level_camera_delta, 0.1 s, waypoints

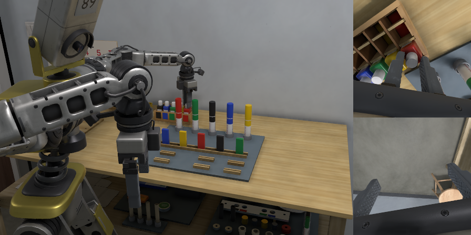R -86 397 629, 0 100 0, 6 0 100, 110. L 28 609 1625, 0 100 0, 42 0 -91, 26. Base. Camera 1524, -1 38 92, 100 4 0

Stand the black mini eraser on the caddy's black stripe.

R499500500 L502459495499500499503 B500500500
